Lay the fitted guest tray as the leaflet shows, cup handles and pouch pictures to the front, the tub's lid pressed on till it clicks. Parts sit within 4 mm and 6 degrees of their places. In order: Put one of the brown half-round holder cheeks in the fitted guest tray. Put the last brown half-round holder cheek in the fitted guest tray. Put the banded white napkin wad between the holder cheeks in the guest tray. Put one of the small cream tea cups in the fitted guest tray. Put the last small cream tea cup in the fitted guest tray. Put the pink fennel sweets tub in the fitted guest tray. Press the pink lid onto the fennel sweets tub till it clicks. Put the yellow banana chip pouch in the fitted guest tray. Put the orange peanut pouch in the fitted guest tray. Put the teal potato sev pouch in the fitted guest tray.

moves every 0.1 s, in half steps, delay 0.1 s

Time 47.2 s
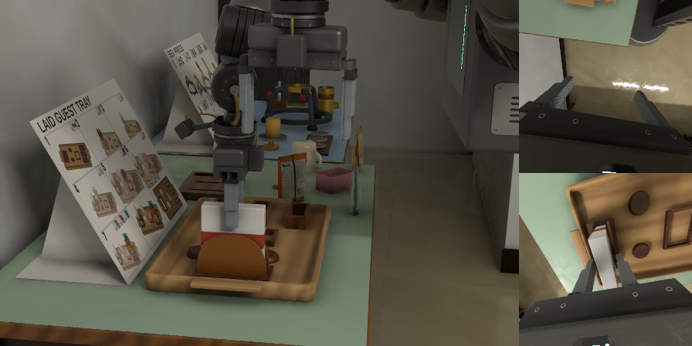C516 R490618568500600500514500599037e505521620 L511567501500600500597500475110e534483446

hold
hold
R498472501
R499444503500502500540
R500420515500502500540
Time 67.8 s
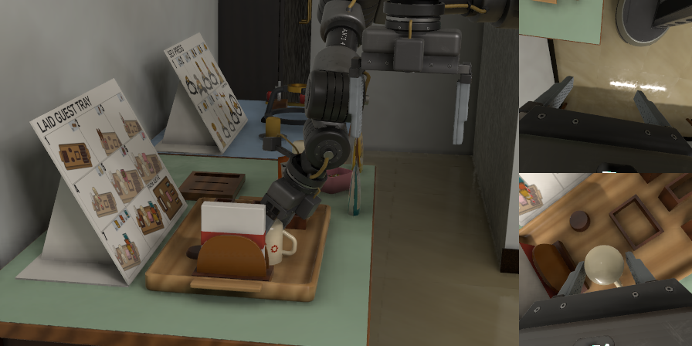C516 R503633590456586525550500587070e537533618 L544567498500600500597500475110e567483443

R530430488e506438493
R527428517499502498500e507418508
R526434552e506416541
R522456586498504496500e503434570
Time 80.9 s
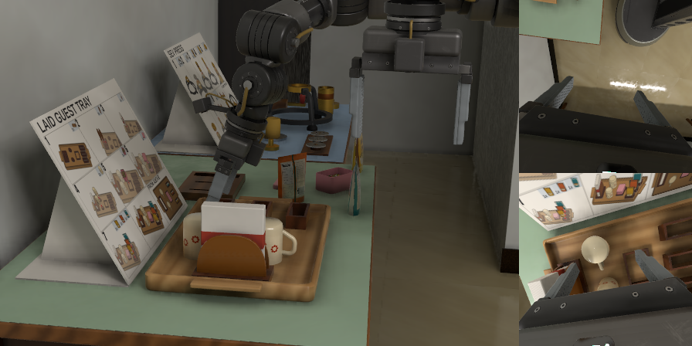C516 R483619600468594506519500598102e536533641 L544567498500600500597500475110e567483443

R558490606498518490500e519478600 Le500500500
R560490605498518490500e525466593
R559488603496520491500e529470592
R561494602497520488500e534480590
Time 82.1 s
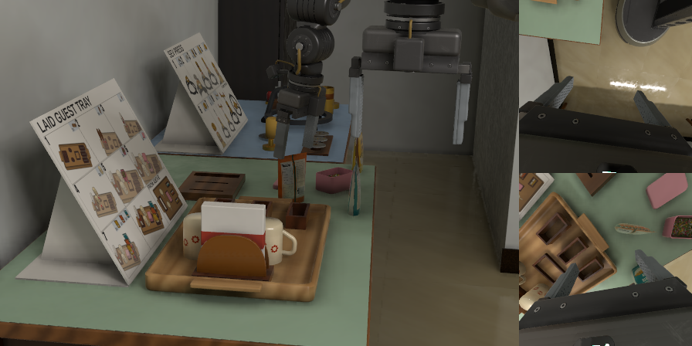C516 R519612663489599507555501583102e561521698 L544567498500600500597500475110e567483443

R557490598497518493500e578494565
R558490599495518493500e583496561
R557490598495518493500
R558498599494518492500
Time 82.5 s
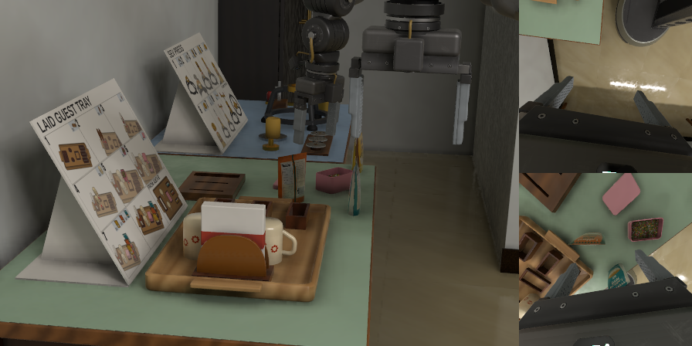C516 R531610684494600504566500575102e578520713 L544567498500600500597500475110e567483443

R555510597495518493500
R548540586495516493500
R538566567496512495500
R523574540
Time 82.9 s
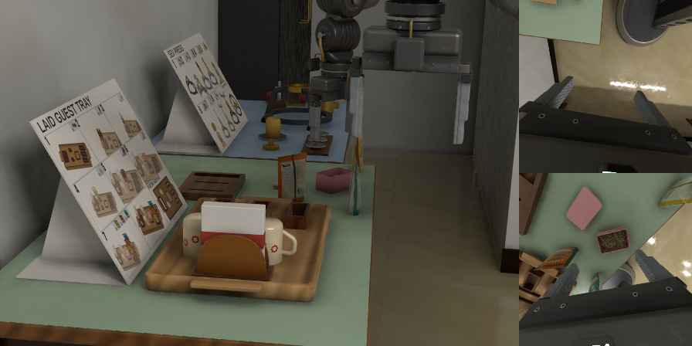C516 R541615702499600501574500567102e593524722 L544567498500600500597500475110e567483443

R509564518500504500500
R503540503
R500516500
hold
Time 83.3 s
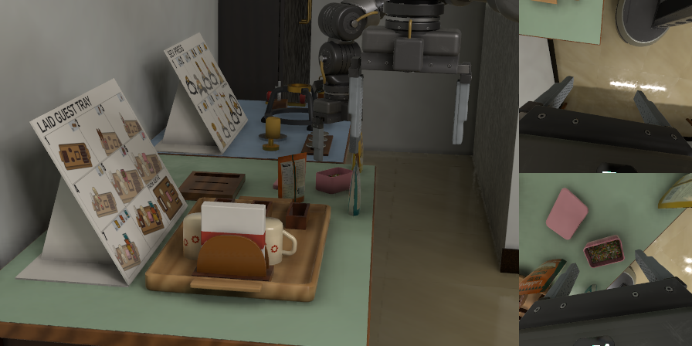C516 R543627706500600500576500565102e595530723 L544567498500600500597500475110e567483443

R500500500
hold
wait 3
R499500498
hold
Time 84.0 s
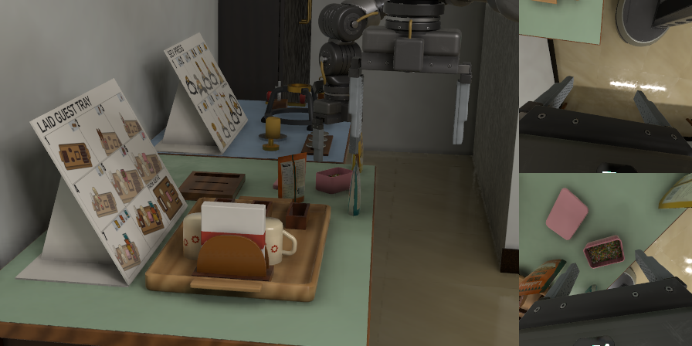C516 R543627706500600500576500565102e595531723 L544567498500600500597500475110e567483443

hold
hold
R501518497500496500500
R500536494500492500500
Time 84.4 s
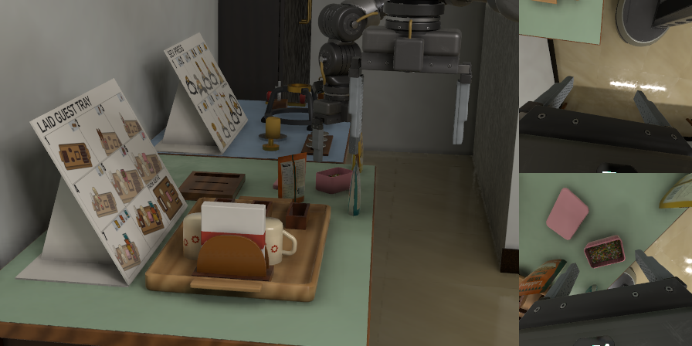C516 R543627706500600500576500565102e595531723 L544567498500600500597500475110e567483443

R500548496500492500500
R499548498
R500542500500498500500
R499534498500498500471
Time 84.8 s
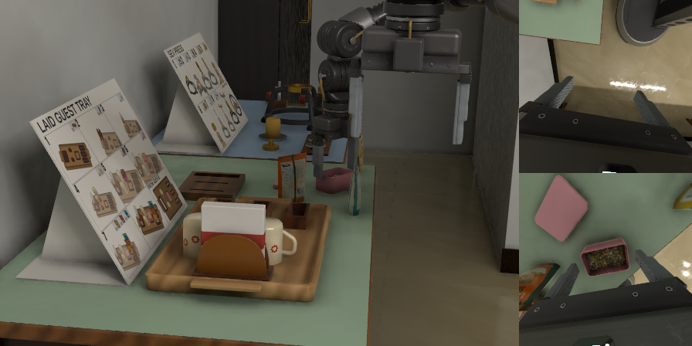C516 R543637705500600500573500568102e593535722 L544567498500600500597500475110e567483443

R500520500
R500510500
hold
hold
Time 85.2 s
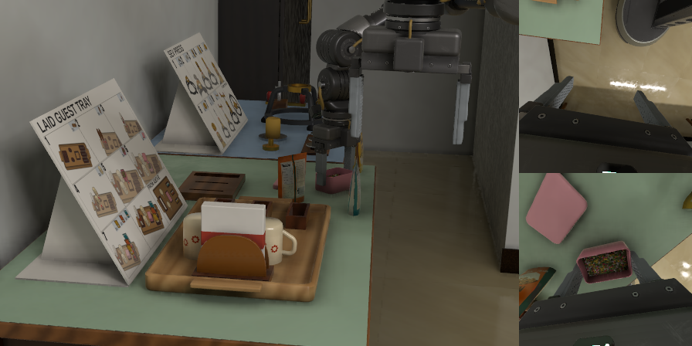C516 R543640705500600500572500569080e591537721 L544567498500600500597500475110e567483443

hold
hold
R500480500
R502454499
R500420500
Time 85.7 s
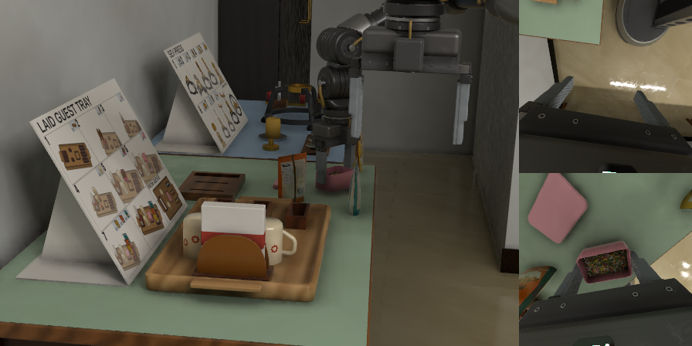C516 R543638705500600500572500569080e592537721 L544567498500600500597500475110e567483443

R501400497e520456507
R497390488500504500500e512450502
R493394477499506498500e501452497
R486408456501512497500e482442488
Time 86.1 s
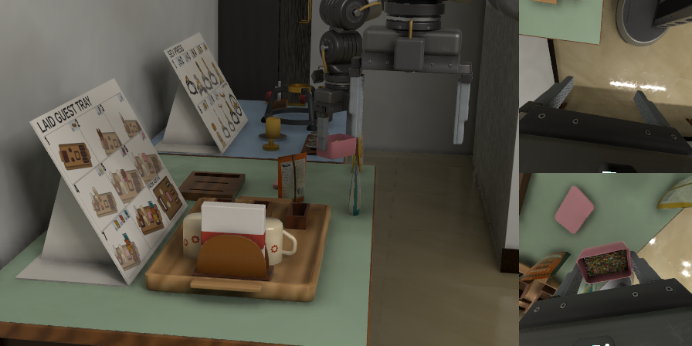C516 R543617704499600500574501568080e596528723 L544567498500600500597500475110e567483443

R481428432502518499500e462436475
R474456411502522499500e443448465
R469482398502524499500e426468457
R468508396502526499500e417488450
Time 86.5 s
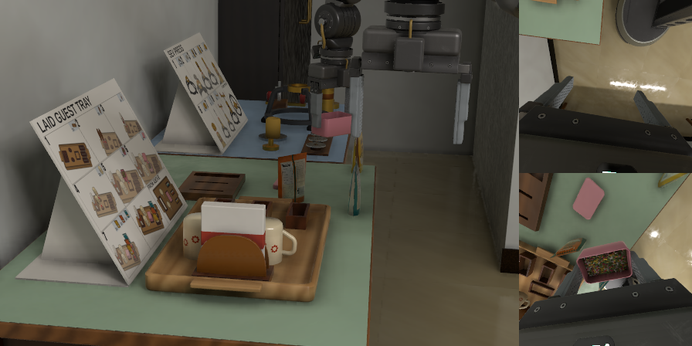C516 R539605689500600502582499558080e590517719 L544567498500600500597500475110e567483443

R467522397502528499500e411500441
R465530400502526499500e415506440
R462528401503526501500
R457528401503528501500
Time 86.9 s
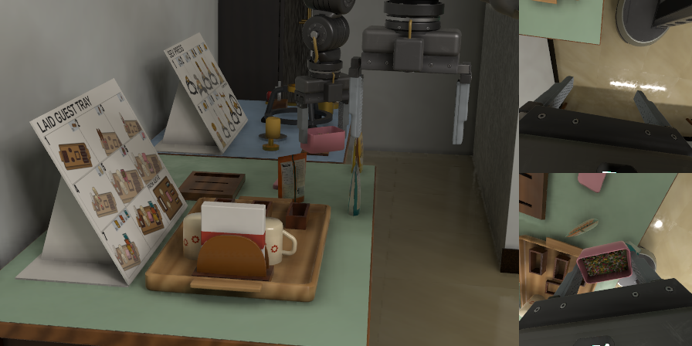C516 R532609668501600504591498541080e572516707 L544567498500600500597500475110e567483443

R454528402502528499500
R450530404502526499500
R448530409502526499500
R443528413503526501500
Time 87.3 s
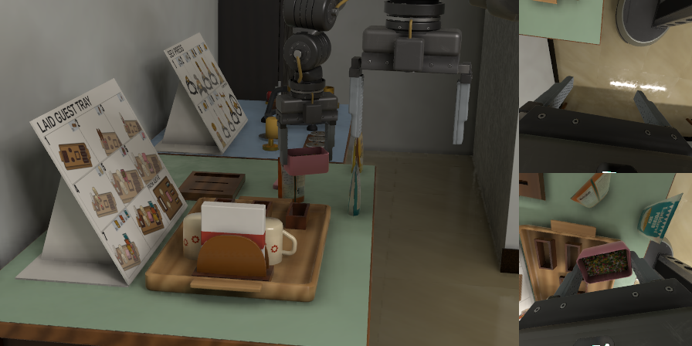C516 R522616648502600506597496522080e555520690 L544567498500600500597500475110e567483443

R439528415503526501500e444520400
R437528414502526499500
R435528414502526499500
R435526414502526499500
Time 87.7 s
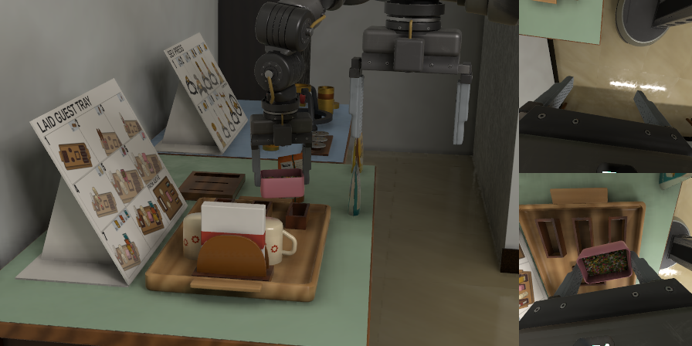C516 R509622630505600506600495503080e543525670 L544567498500600500597500475110e568484443

R440530421503526501500
R454534441503520501500
R470536463503512501500
R485524485
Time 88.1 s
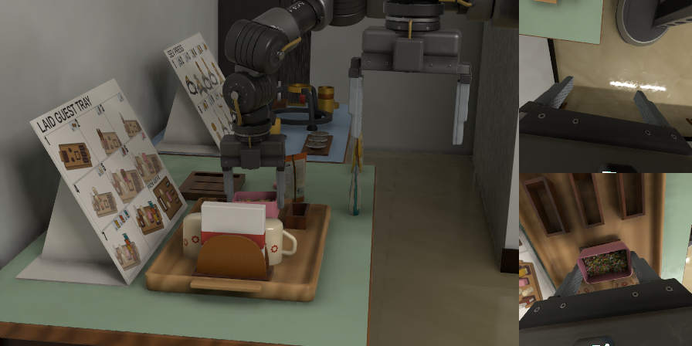C516 R498628615506600508599495487080e537533647 L544567498500600500597500475110e568484443

R494512496
R498502501498500501500
hold
hold
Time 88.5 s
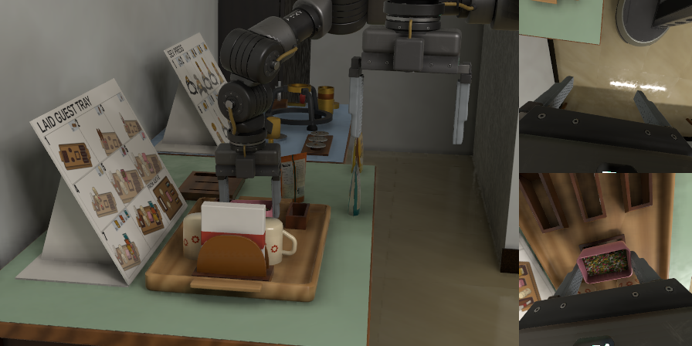C516 R497631614506600507599495486080e536536643 L544567498500600500597500475110e568484443

R500500500
hold
hold
R500504500
R502508499502500499500
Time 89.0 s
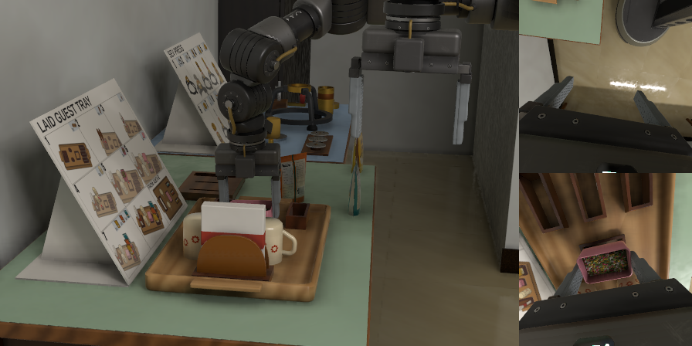C516 R497631614506600507599495486080e536536643 L544567498500600500597500475110e568484443

R502512499
R500512500
R500512500
R500510500
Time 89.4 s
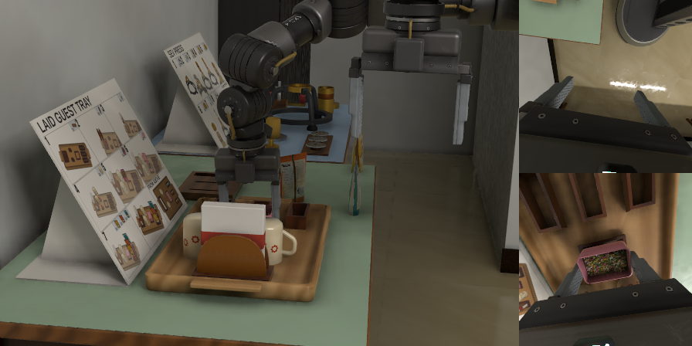C516 R497633613506599508599495486080e536538642 L544567498500600500597500475110e568484443

R497506499499500503500
R495504498497500503500
R497506499493500505500
R500508500490500508500
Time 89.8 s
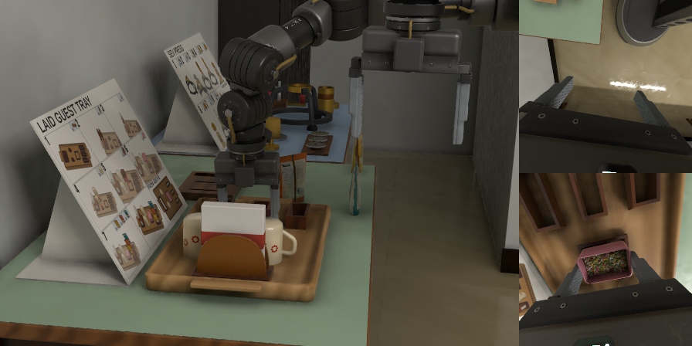C516 R496635613505600507599496486080e536539642 L544567498500600500597500475110e568484443

R501510502490500508500
R501508502492500506500
R501508502
R503508501
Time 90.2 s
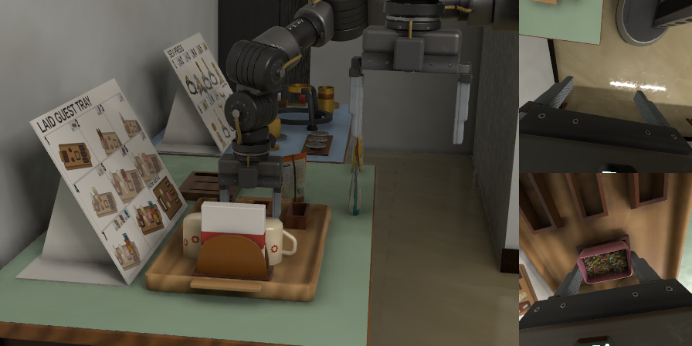C516 R497637614500600500599500486080e537540649 L544567498500600500597500475110e568484443

R502504499
hold
hold
R500502500500500500514
R500502500500500500513
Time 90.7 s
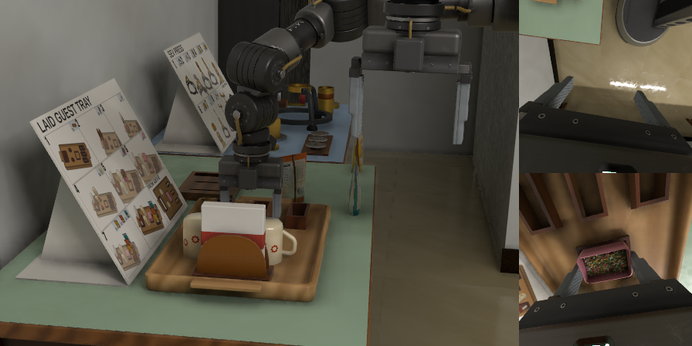C516 R497637613500600500599500486080e537541650 L544567498500600500597500475110e568484443

hold
hold
hold
hold
hold
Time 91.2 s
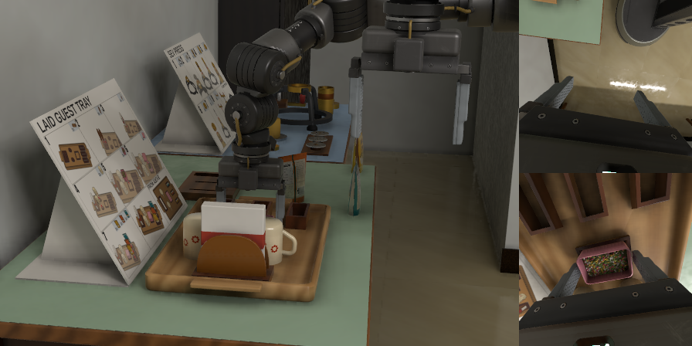C516 R497638614500600500599500486093e537541650 L544567498500600500597500475110e568484443

hold
R500474500500500500487 Le494492500
R502450506
R506440530
R516446560
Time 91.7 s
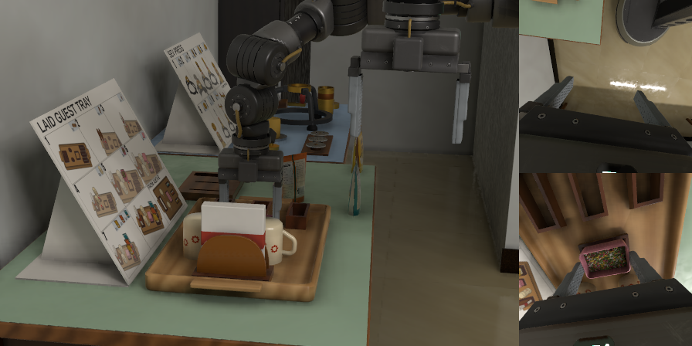C516 R497633614500600500599500486080e537537651 L544567498500600500597500475110e567482443

R518456588500502500500
R522468601500504500500
R524474607
R523472605e539470584
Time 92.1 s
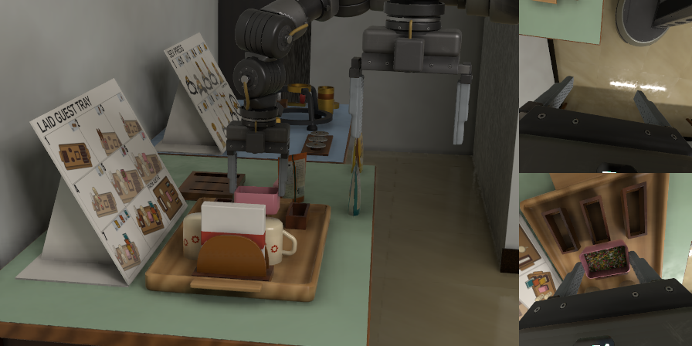C516 R500624629500600500599500485080e541530667 L544567498500600500597500475110e567483443

R522474601500502500500
R523472605500504500500
R523474605
R523476605
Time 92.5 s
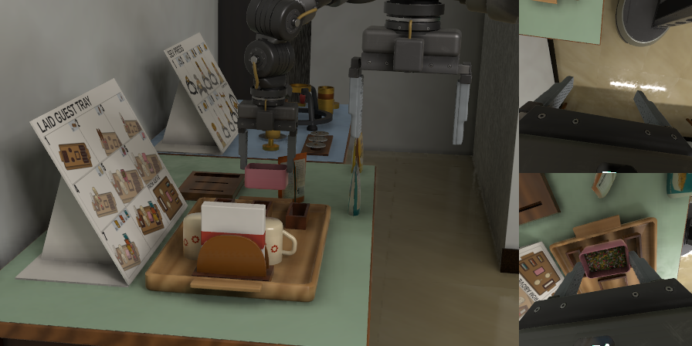C516 R505618651499600500599501483080e550525684 L544567498500600500597500475110e567483443

R522474606500502500500
R523474603500504500500e549482556
R523474603e548476549
R523476603502504499500
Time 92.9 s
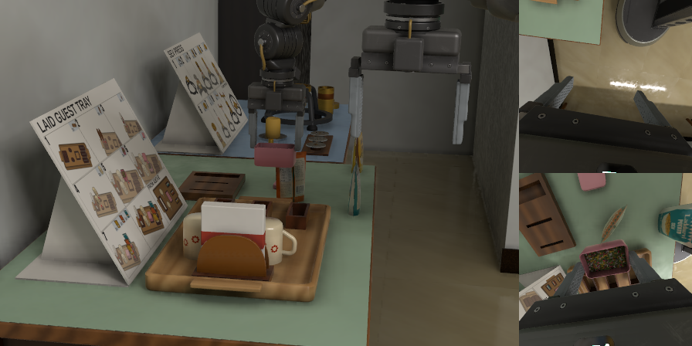C516 R509613673499600500598501481080e561522698 L544567498500600500597500475110e567483443

R523482605
R523492605
R522514601500502500500
R520538591
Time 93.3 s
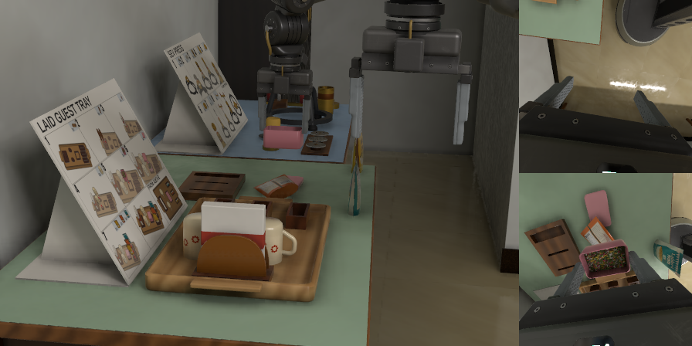C516 R514609695500600500598500480080e570519707 L544567498500600500597500475110e567483443

R516568571500502500500
R512586551
R504582526
R502564510
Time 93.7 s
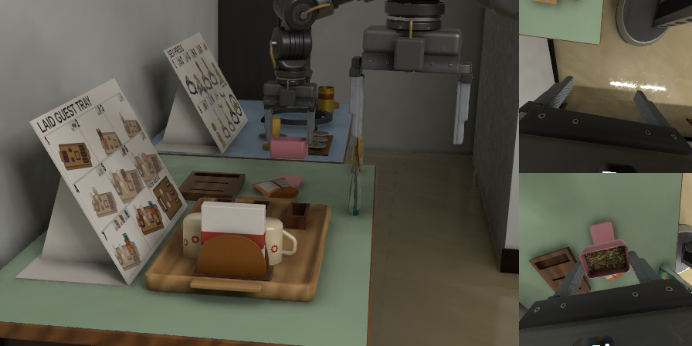C516 R517622710500600500598500478080e573527710 L544567498500600500597500475110e567483443

R500536500
R502516499
hold
R500500500500502500500
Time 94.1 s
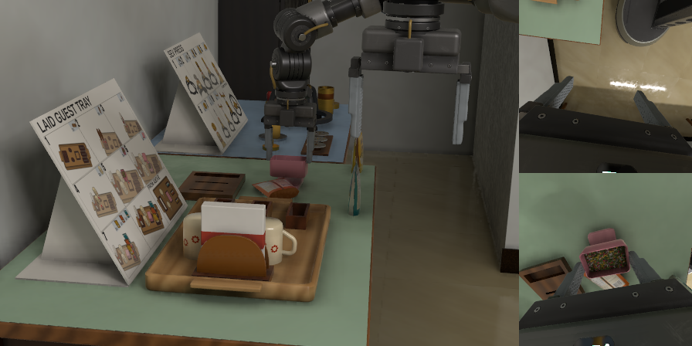C516 R518631712500600500598500478080e572533710 L544567498500600500597500475110e567483443

hold
hold
R498528501e489512494
R499556503500498500500e484528487
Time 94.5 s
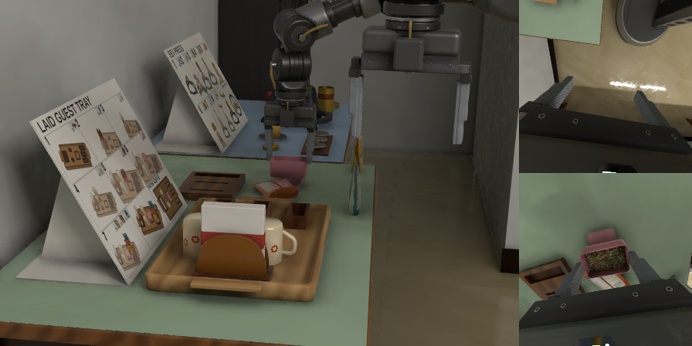C516 R517631712500600500597500477080e572533709 L544567498500600500597500475110e567483443

R502566504
R501560502500498500471
R501540502500500500500
R503522501
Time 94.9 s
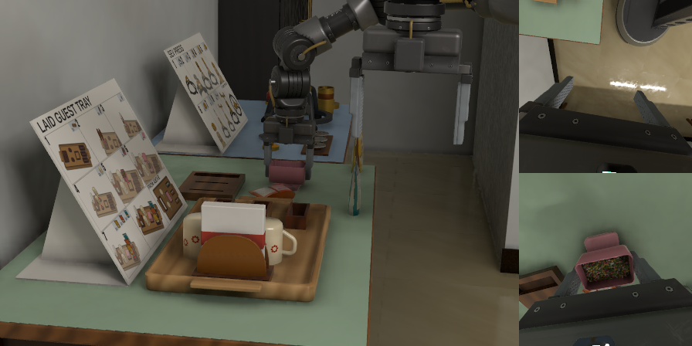C516 R517642712500600500598500479080e569539707 L544567498500600500597500475110e567483443

R503516501
hold
hold
hold
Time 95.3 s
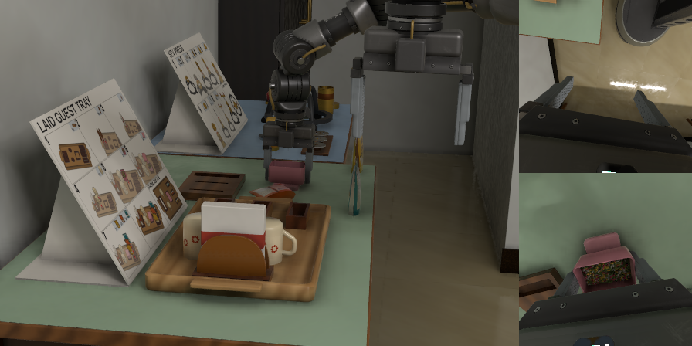C516 R517643712500600500598500478080e569540706 L544567498500600500597500475110e567483443

hold
R503508501
R503504501500500500514
R503502501500500500513
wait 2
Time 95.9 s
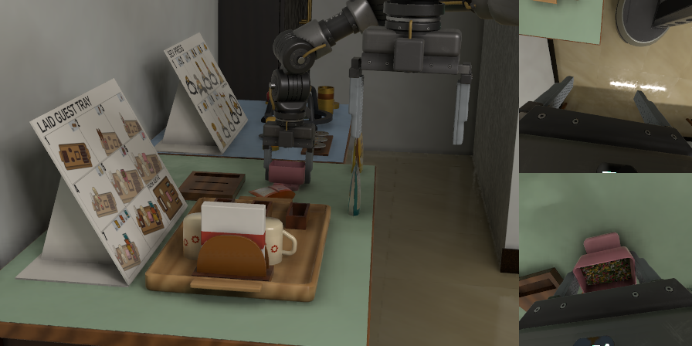C516 R517643712500600500598500478085e569539707 L544567498500600500597500475110e567483443

R500496500
R498484496
R498474494
R498474494
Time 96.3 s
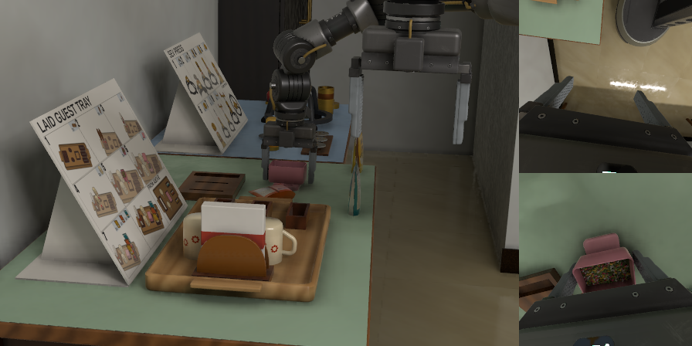C516 R517642712500600500598500478093e569539707 L544567498500600500597500475110e567483443

R498480496
hold
hold
hold
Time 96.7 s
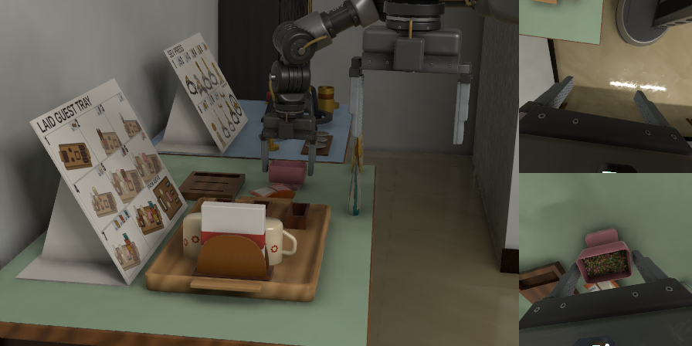C516 R517638711500600500598500478093e570536708 L544567498500600500597500475110e567483443

R500500500500498500480
hold
hold
hold
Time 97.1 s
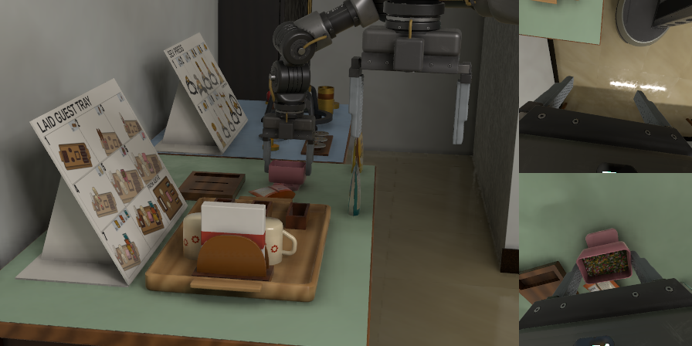C516 R517638711500600500598500479080e570536708 L544567498500600500597500475110e567483443

hold
hold
hold
R500500500500500500490
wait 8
R499478498500500500504
R499454492
R493438466
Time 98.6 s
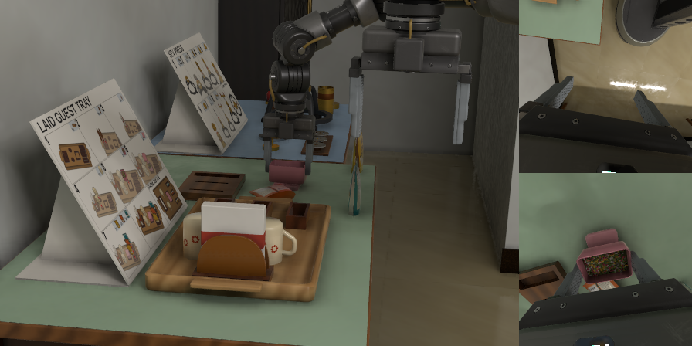C516 R517637711500600500598500479080e570536708 L544567498500600500597500475110e567483443

R489440437502500499500
R482458412504498500500e476468478
R478480399
R476492393502498499500
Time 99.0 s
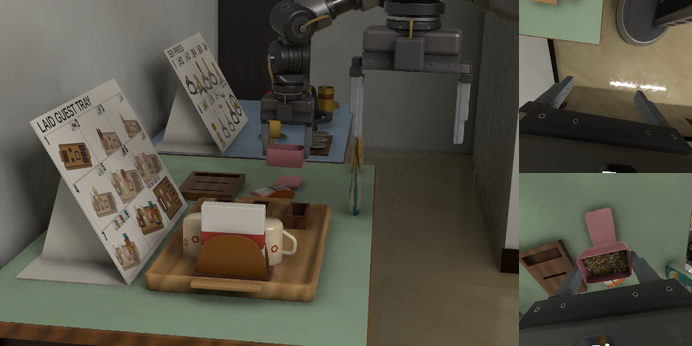C516 R515625700499600502598501479080e569529707 L544567498500600500597500475110e567483443

R477494391502498499500
R477492391503496501500
R478492392
R477492391501498502500
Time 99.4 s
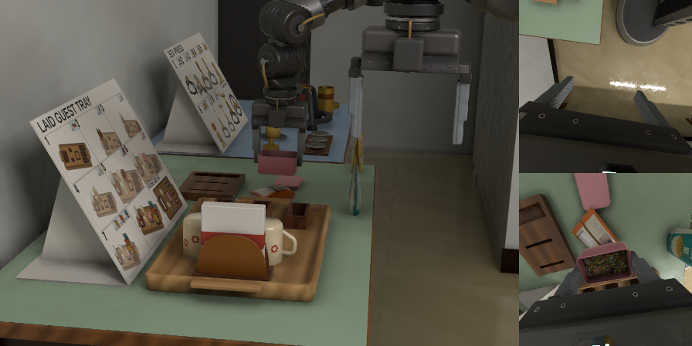C516 R510624678499600504598502481080e560528698 L544567498500600500597500475110e567483443

R478494392503498501500e453492437
R478494394503496501500
R478494392
R477492391503498501500
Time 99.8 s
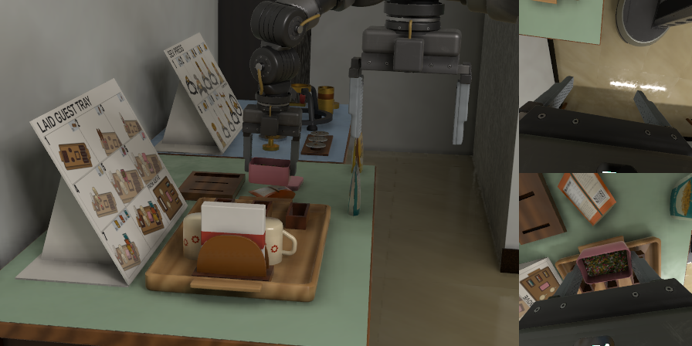C516 R505623655498600505599503483080e550527685 L544567498500600500597500475110e567483443

R477494395503498501500
R478492392503496501500e461496410
R478496394503498501500e465484400
R478512399503498503500e470492395
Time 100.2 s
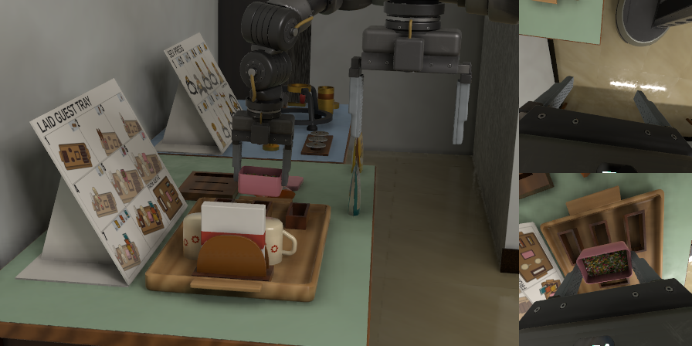C516 R501621633498600507599503485080e542528667 L544567498500600500597500475110e567483443

R480530409
R487542436501498502500
R495550472
R499538492
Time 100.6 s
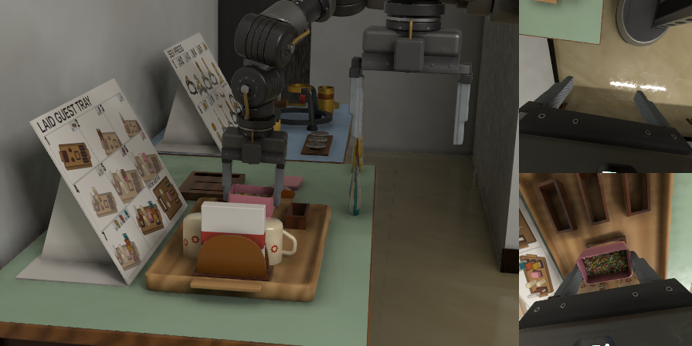C516 R497626614496600509599505486080e537530648 L544567498500600500597500475110e567483443

R500516500
R500502500
hold
hold
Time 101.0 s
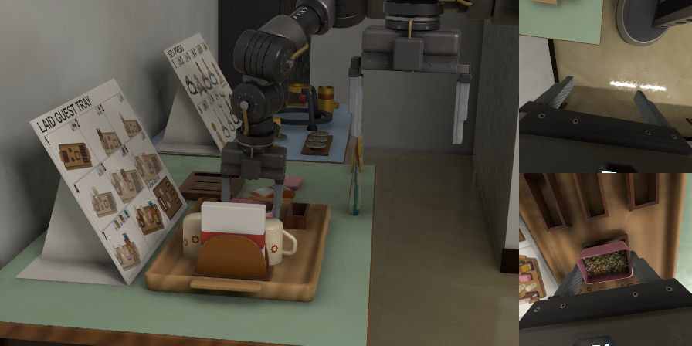C516 R497631614496600508599505487080e537534647 L544567498500600500597500475110e567483443

hold
hold
hold
R500504500
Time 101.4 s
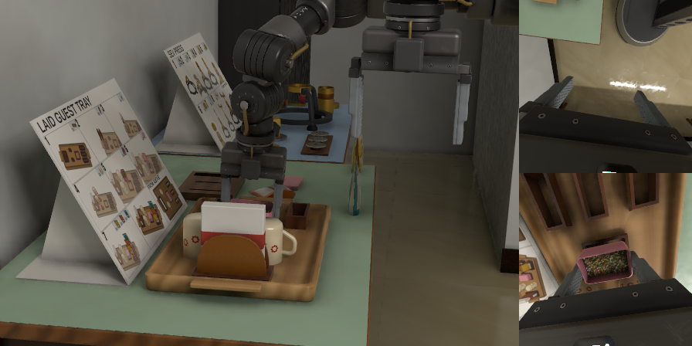C516 R497631613496600508599505487080e537533647 L544567498500600500597500475110e567483443

R501508502
R501512502502500499500
R501512502
R500512500
